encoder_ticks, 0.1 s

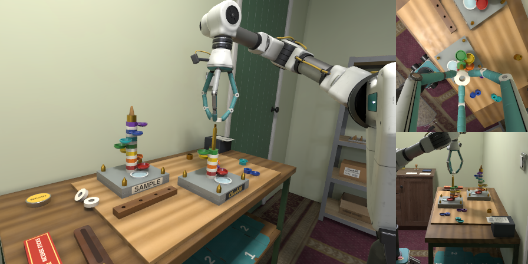R joints 130 34 -98 102 -64 95 -43, 466 -59 243, 1 -1 -100, 34 -94 1, 29, tips 0 -20 198, 18 11 199, -19 10 198. Torso joints 237. Base. Camera 153 497 310, 55 -81 -18, -82 -57 7
3526,2438,929,3204,1325,3125,1555,29,0,-20,198,18,11,199,-19,10,198,237,0,0,2048

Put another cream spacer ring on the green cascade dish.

3522,2437,928,3204,1323,3122,1555,14,0,-12,196,6,5,195,-6,4,194,237,0,0,2048
